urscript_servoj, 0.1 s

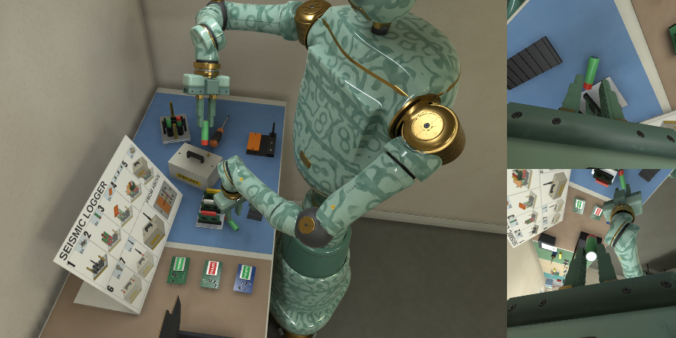R joints 73 53 -63 127 110 -89 4, 396 -125 393, 23 47 -85, -97 0 -26, 17. L joints 48 5 -85 78 78 -99 28, 352 -31 70, -1 0 -100, 97 23 -1, 25. Torso joints 518. Base. Camera 596 579 1040, -29 -59 -75, -92 40 5
servoj([1.2670, 0.9230, -1.1074, 2.2206, 1.9143, -1.5535, 0.0676]) # right
rq_move(215) # right
servoj([0.8378, 0.0801, -1.4868, 1.3685, 1.3622, -1.7260, 0.4938]) # left
rq_move(196) # left
set_torso([0.518])
set_base([0.000, 0.000, 0.0000])

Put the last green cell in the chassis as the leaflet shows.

servoj([1.2657, 0.9246, -1.1062, 2.2209, 1.9144, -1.5521, 0.0659]) # right
rq_move(229) # right
servoj([0.8269, 0.0788, -1.4877, 1.3527, 1.3390, -1.6982, 0.4728]) # left
set_base([0.000, 0.000, -0.0004])
